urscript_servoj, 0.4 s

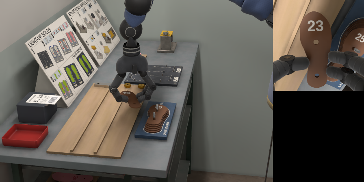R joints 119 36 -116 118 -72 16 -14, 671 -163 98, 0 0 -100, -100 -6 0, 31, tips 0 -28 159, 15 26 160, -15 25 160. Torso joints 597. Camera 870 1295 789, -13 -90 -41, -99 16 -3
servoj([2.0816, 0.6266, -2.0222, 2.0638, -1.2631, 0.2852, -0.2469])
rq_move(203)
set_thumb([0.000, -0.028, 0.159])
set_index([0.015, 0.026, 0.160])
set_middle([-0.015, 0.025, 0.160])
set_torso([0.597])

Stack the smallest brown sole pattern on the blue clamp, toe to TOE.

servoj([2.1164, 0.6320, -2.0379, 2.2025, -1.2146, 0.2760, 0.2887])
rq_move(228)
set_thumb([0.000, -0.023, 0.157])
set_index([0.015, 0.021, 0.158])
set_middle([-0.015, 0.021, 0.159])
